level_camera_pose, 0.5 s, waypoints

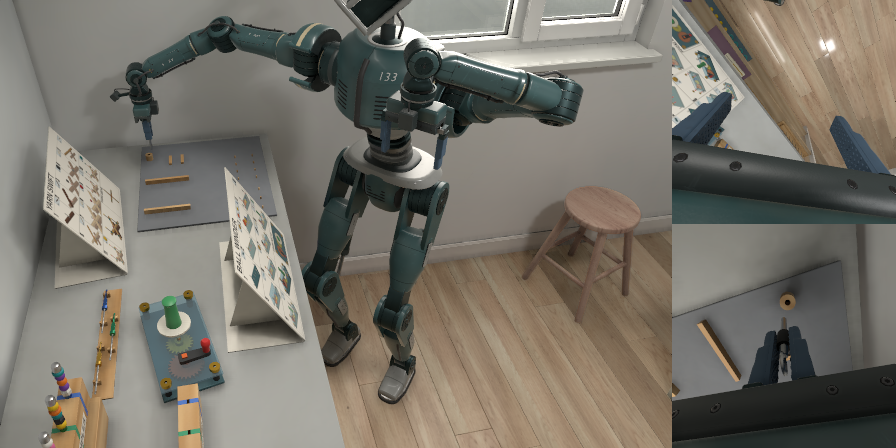R -594 1042 1745, 1 100 0, -13 0 99, 13. L 167 683 1081, 0 100 0, 85 0 -53, 110. Base. Camera 1932, 1 63 78, 100 -2 0
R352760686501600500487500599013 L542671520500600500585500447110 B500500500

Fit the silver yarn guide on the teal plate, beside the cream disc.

R352760686501600500487500599000 B535538500
